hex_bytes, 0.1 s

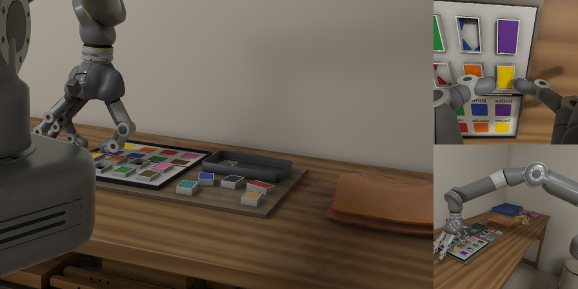R -227 335 1276, -3 100 1, -94 -3 33, 27, tips 0 -27 158, 30 116 164, 0 23 160, -30 116 164. Camera 374, 1 24 97, 100 -6 0

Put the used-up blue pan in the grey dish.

84B7C97AE800800800D118008008008008177ED80080080080081B7E4
